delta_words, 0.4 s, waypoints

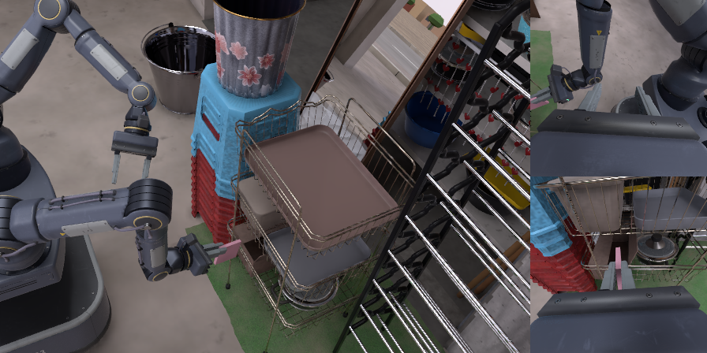R -2 1255 836, 76 37 53, 57 0 -82, 9. L -246 998 853, -7 57 -82, -97 -22 -8, 60. Camera 1684, 8 74 67, 99 -10 0

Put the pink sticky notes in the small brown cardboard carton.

R right 120 down 47 away 80 tipnear 1 cw 4 tipleft 1 close 9 L right 0
